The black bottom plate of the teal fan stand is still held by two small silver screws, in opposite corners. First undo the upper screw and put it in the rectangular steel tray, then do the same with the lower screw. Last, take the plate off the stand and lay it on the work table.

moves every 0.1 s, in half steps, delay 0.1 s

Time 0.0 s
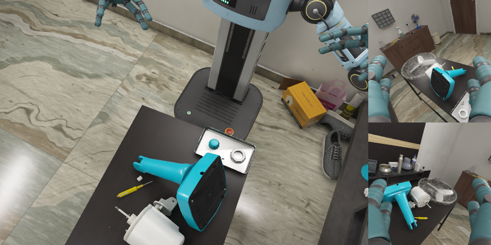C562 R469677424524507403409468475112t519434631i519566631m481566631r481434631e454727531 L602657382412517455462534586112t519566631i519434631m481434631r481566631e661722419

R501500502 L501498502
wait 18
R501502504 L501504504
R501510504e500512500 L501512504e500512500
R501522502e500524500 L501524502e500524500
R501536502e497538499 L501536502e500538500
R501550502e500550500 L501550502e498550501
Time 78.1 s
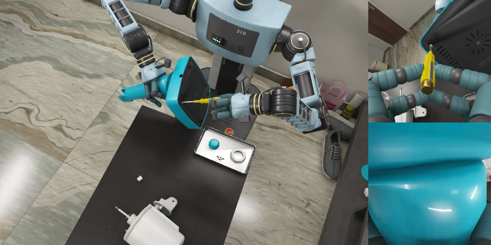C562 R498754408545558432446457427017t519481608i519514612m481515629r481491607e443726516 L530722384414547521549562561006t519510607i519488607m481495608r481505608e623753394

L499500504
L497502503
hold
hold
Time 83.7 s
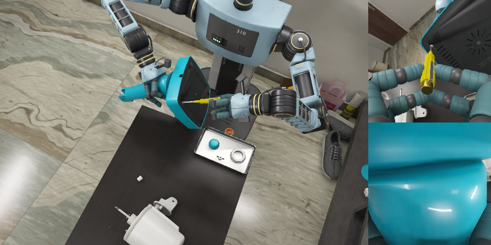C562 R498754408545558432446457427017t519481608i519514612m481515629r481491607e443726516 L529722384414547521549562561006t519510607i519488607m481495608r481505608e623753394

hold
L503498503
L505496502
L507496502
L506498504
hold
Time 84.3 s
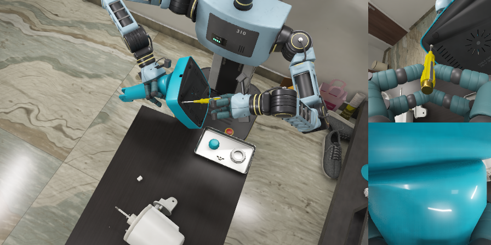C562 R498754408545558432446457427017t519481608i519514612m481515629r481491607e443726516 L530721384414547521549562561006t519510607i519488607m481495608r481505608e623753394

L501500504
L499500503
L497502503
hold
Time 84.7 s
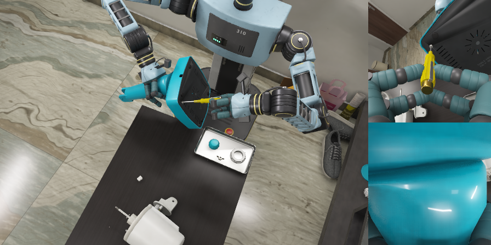C562 R498754408545558432446457427017t519481608i519514612m481515629r481491607e443726516 L530722384414547521549562561006t519510607i519488607m481495608r481505608e623753394

hold
hold
L501498502
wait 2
L505502509539478490500
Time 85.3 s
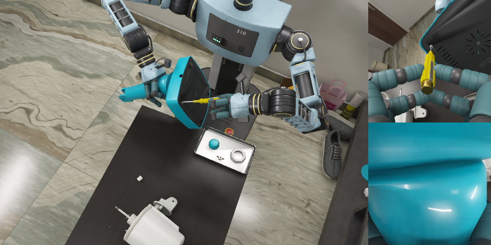C562 R498754408545558432446457427017t519481608i519514612m481515629r481491607e443726516 L529722384414547521549562561006t519510607i519488607m481495608r481505608e623753394

L509506514579454482500
L511508519609434473500e520506503
L511506524623428470500e525502504
L509502524628424471500e522496503
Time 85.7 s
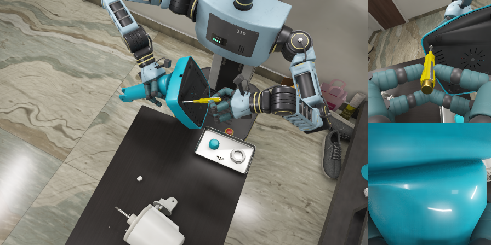C562 R498754408545558432446457427017t519481608i519514612m481515629r481491607e443726516 L530723386414547519535527590006t519510607i519488607m481495608r481505608e625753394

L506498528630424470500e520490501
L503492526630424470500
L501488525631424470500
L497486522631424470500
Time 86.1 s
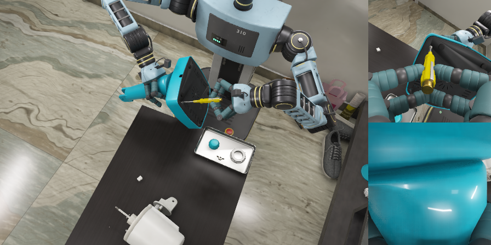C562 R498754408545558433446457427017t519481608i519514612m481515629r481491607e443726516 L531723390414548517495458590006t519510607i519488607m481495608r481505608e628752395

L496482518631422470500
L493480515631422470500
L491478512631422470500
L489478506631424470500
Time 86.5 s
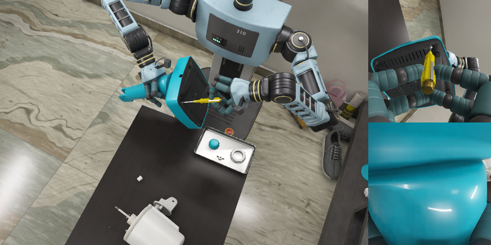C562 R498754408545558432446457427017t519481608i519514612m481515629r481491607e443726516 L530720392415550517456416531006t519510607i519488607m481495608r481505608e629748394

L490476502630424470500
L490478495630424470500
L489480493623426470500
L493486492592446478500
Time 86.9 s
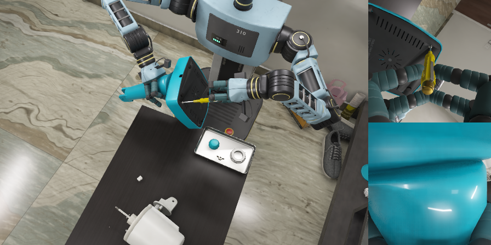C562 R498754408545558432446457427017t519481608i519514612m481515629r481491607e443726516 L528717392417552519446431452006t519510607i519488607m481495608r481505608e627743393

L497492497553468487500
hold
hold
hold
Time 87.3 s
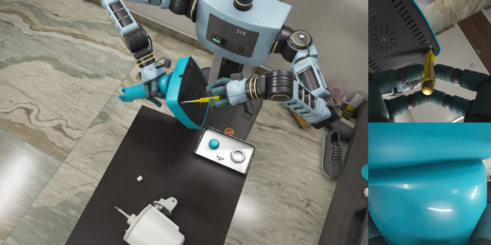C562 R498754408545559433446457427017t519481608i519514612m481515629r481491607e443726516 L527716391417552520453454424006t519510607i519488607m481495608r481505608e626740393

hold
L505498502488508502500
L510500505470518506500
L515502507440536515500
L519508510410552522500
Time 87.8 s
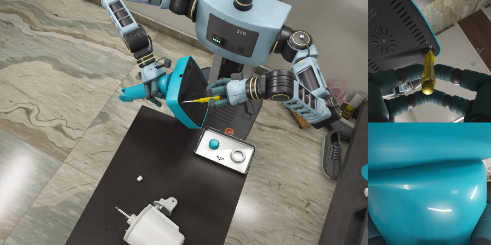C562 R498754408545558432446457427017t519481608i519514612m481515629r481491607e443726515 L528716391417552520451450428006t519510607i519488607m481495608r481505608e626740393

L519514510391564527500
L516518509380570528500
L514518503377572530500
L513520500376574528500
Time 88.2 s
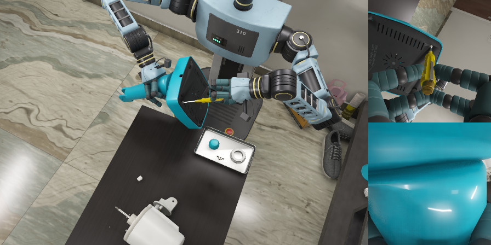C562 R498754408545558432446457427017t519481608i519514612m481515629r481491607e443726516 L530717392416551518446418481006t519510607i519488607m481495608r481505608e629744394

L512520493376574528500
L511518490376574528500
L507516485375574530500
L505512483375574530500
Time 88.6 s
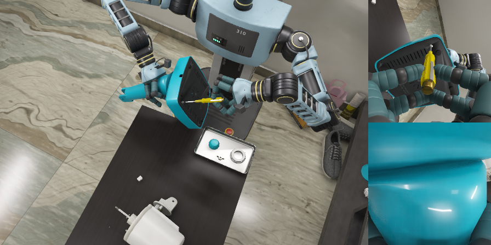C562 R498754408545558432446457427017t519481608i519514612m481515629r481491607e443726516 L532721391415550517467424556006t519510607i519488607m481495608r481505608e630749394

L501510480375574530500
L499506479375572530500
L496500478375572530500
L494496479375572530500
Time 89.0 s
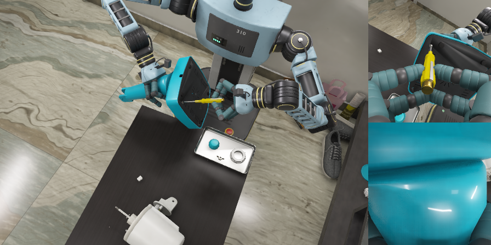C562 R498754408545558432446457427017t519481608i519514612m481515629r481491607e443726516 L532723388414548518508477597006t519510607i519488607m481495608r481505608e628753395

L493492481374574528500
L492490484382570527500
L492492490414550520500
L494496496449528512500
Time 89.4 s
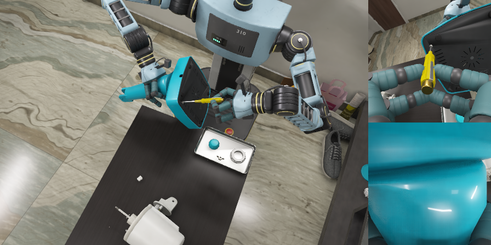C562 R498754408545558432446457427017t519481608i519514612m481515629r481491607e443726516 L531722385414547520543544579006t519510607i519488607m481495608r481505608e624754394

hold
L499498503
hold
hold
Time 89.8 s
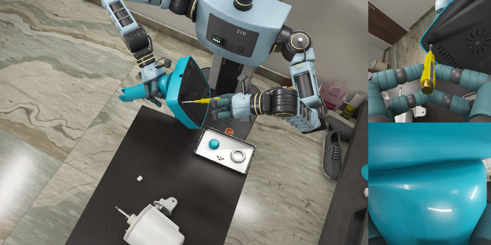C562 R498754408545558432446457427017t519481608i519514612m481515629r481491607e443726516 L530721384414547521548562562006t519510607i519488607m481495608r481505608e623754394

hold
L499500503
L497502503500502500500
L497502503
hold
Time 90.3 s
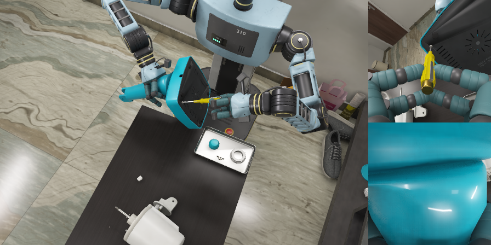C562 R498754408545558432446457427017t519481608i519514612m481515629r481491607e443726516 L530722384414547521549562561006t519510607i519488607m481495608r481505608e622754394

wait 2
L503498503
L505498502
hold
L504498501
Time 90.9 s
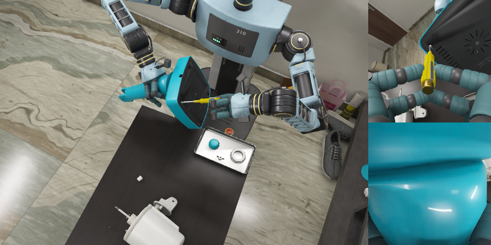C562 R498754408545558432446457427017t519481608i519514612m481515629r481491607e443726516 L530722384414547521549562561006t519510607i519488607m481495608r481505608e622754394

hold
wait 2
L499500503
L497500503
hold
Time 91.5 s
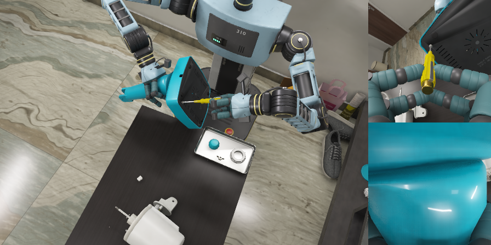C562 R498754408545558432446457427017t519481608i519514612m481515629r481491607e443726516 L530722384414547521549562561006t519510607i519488607m481495608r481505608e622754394

hold
hold
L505504509539476490500
L508506516579452482500
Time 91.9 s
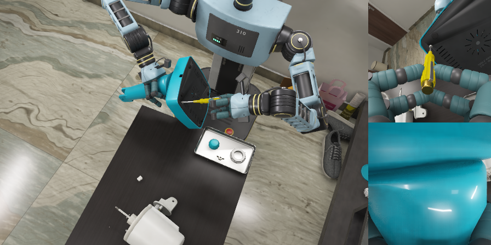C562 R498754408545558432446457427017t519481608i519514612m481515629r481491607e443726516 L529722384414547521549562562006t519510607i519488607m481495608r481505608e622754394

L510508522610434475500
L511506524624428472500
L509502524628426471500
L505498526630424470500
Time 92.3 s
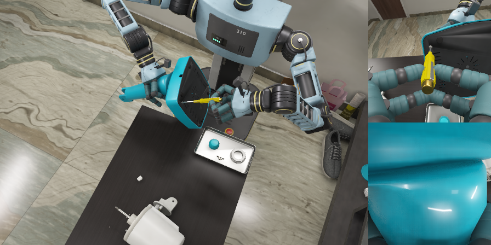C562 R498754408545558432446457427017t519481608i519514612m481515629r481491607e443726516 L531723387414547519526510596006t519510607i519488607m481495608r481505608e626754394

L503492526631424468500
L501488525631424470500
L498484524631424470500
L494480519631422470500
